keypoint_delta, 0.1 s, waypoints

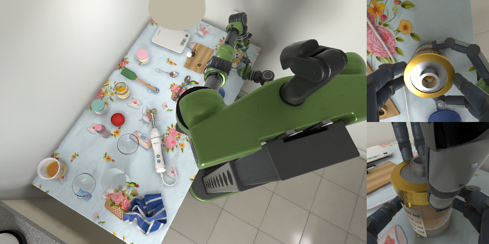R 360 1212 788, -39 34 86, 91 0 41, 64, tips 0 -41 145, 12 41 146, -12 40 146. L 356 1163 796, 0 100 0, 66 0 -75, 63, tips 0 43 145, 12 -37 147, -12 -37 146. Base. Camera 1264, 3 95 30, 100 -3 0

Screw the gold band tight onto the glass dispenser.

R502500502507500500478500493t500539488i500469493m500468492 L499499499502501497498501506t500503500i500497500m500497500 B500500500
